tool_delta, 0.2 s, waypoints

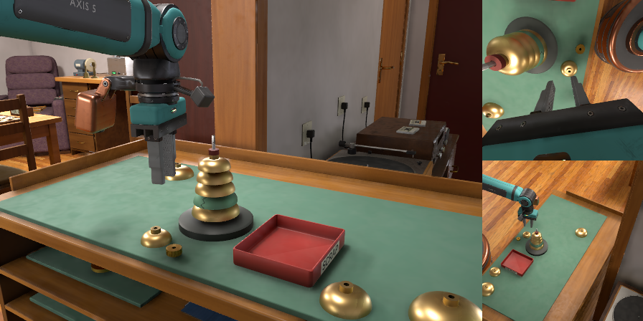R -133 212 651, -1 100 0, -26 0 -97, 32. Camera 341, 0 28 96, 100 1 0

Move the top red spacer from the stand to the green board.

R529467443500500500500
